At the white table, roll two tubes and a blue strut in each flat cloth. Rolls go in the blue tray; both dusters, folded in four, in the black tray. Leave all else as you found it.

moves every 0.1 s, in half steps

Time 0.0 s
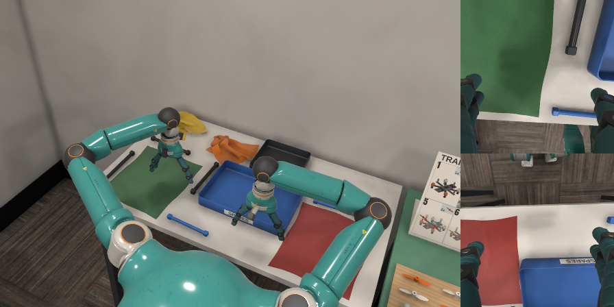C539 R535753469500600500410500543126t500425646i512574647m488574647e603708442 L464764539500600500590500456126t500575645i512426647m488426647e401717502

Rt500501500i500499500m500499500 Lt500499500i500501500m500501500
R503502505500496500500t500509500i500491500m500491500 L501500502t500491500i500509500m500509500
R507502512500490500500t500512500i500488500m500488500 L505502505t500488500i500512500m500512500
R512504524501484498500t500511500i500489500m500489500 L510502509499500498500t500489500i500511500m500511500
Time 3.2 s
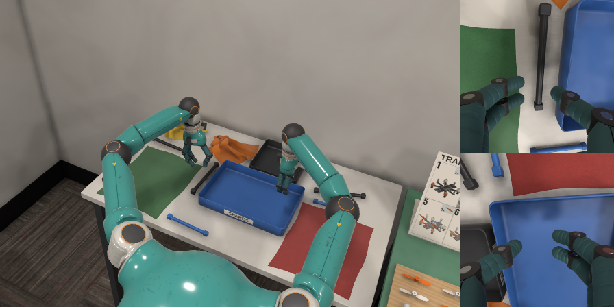C539 R565764529505600507454509412036t500473645i512526646m488526646e589721457 L488769560514599493586484452031t500525646i512477647m488477647e425724515

R518506538502470499500 L515504515499502498500
R517506534501474498500 L513504512
R513506527501480498500 L510502509
R508502517501488498500 L505500505
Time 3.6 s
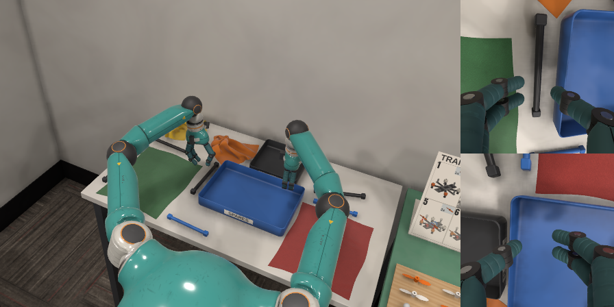C539 R569765536504600509472510404036t500473645i512526646m488526646e583722460 L491770563515599492586483451031t500525646i512477647m488477647e429725516

hold
L500500500
hold
Lt500499500i500501500m500501500
L502506501499500498500t500497500i500502500m500502500
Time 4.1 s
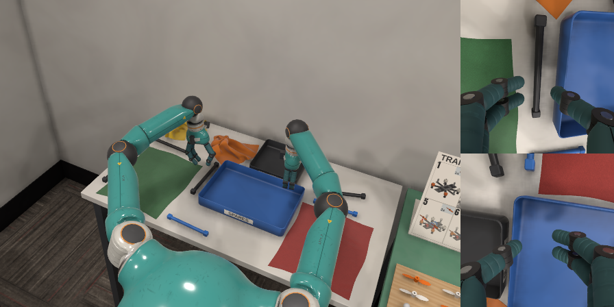C539 R569765537505599509473510404036t500473645i512526646m488526646e582722460 L491770563515599493586483451031t500525646i512477647m488477647e429725516

L502514501t500491497i500507498m500507498
L504524501499500496500t500496499i500503499m500503499
L504532501498500493500t500491497i500507498m500507498
L504536501498500493500t500500501i500500501m500500501
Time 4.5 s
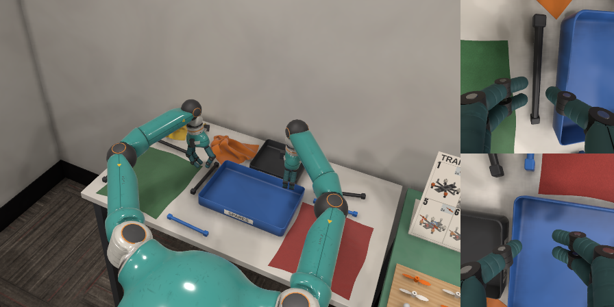C539 R569765537505599509473510404036t500473645i512526646m488526646e582722460 L492774563518598492585480451021t500519644i512481645m488481645e428727516

L504540501497498495500t500495499i500504500m500504500
L506534500t500505502i500497501m500497501
L504526499
L502516499i500497501m500497501
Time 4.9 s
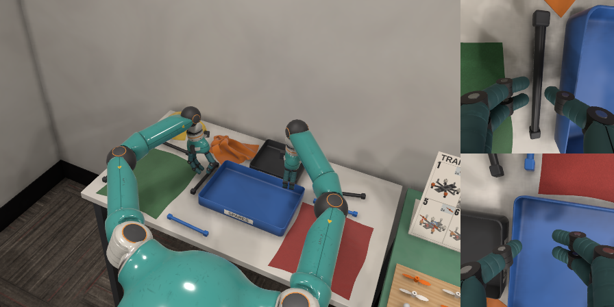C539 R569765537505599509473510404036t500473645i512526646m488526646e582722460 L493782563521597490585477452020t500519645i512482646m488482646e428731516

hold
hold
hold
L500500500e500494500
L500502500e500496500
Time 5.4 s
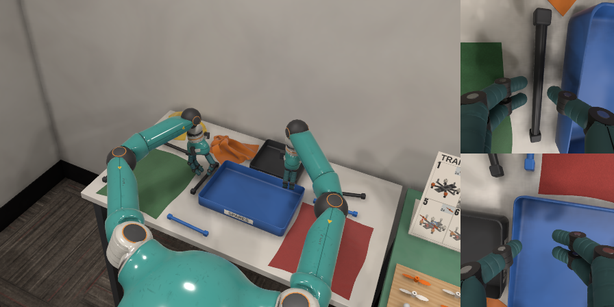C539 R569765537505599509473510404036t500473645i512526646m488526646e582722460 L493783563521597490585477452023t500521645i512480647m488480647e428731516

L500504500e500496500
L500506500e500498500
L499506502e500504500
Le500504500
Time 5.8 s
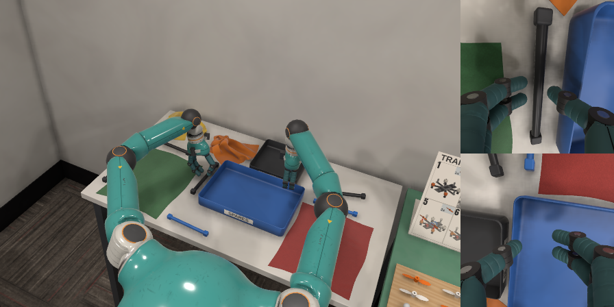C539 R569765537505599509473510404036t500473645i512526646m488526646e582722460 L493784563521597490585477452023t500521645i512480647m488480647e428731516

L500504500
L500504500
L500506500
L500506500
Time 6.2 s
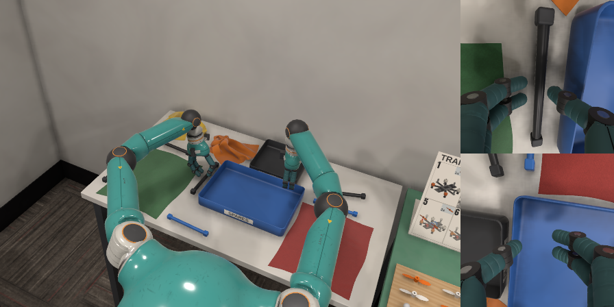C539 R569765537505599509473510404036t500473645i512526646m488526646e582722460 L493785563521597490585477452023t500521645i512480647m488480647e428731516

hold
L500504500
L500504500
L500504500
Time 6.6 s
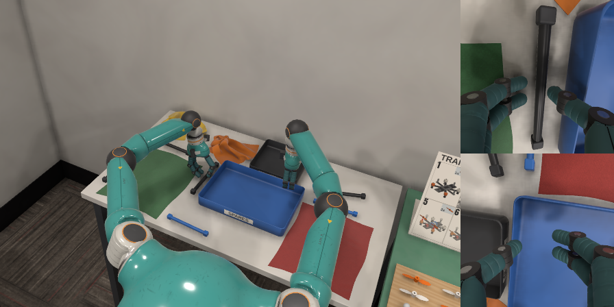C539 R569765537505599509473510404036t500473645i512526646m488526646e582722460 L493786563521597490585477452023t500521645i512480647m488480647e427732516

L500504500
L500506500
L500506500
L500504500
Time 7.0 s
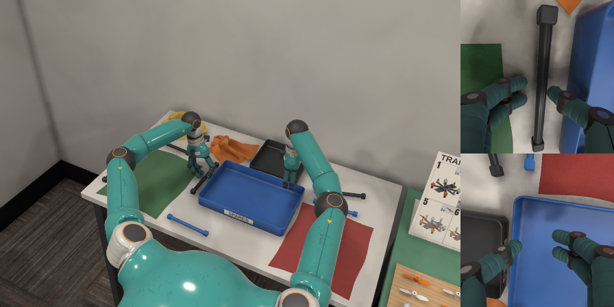C539 R569765537505599509473510404036t500473645i512526646m488526646e582722460 L493787563521597490585477452023t500521645i512481646m488481646e427732516

L500506500
L500508500m500499500
L500500500i500499500
Lm500498501
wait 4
Lt500495500i500505500m500504500
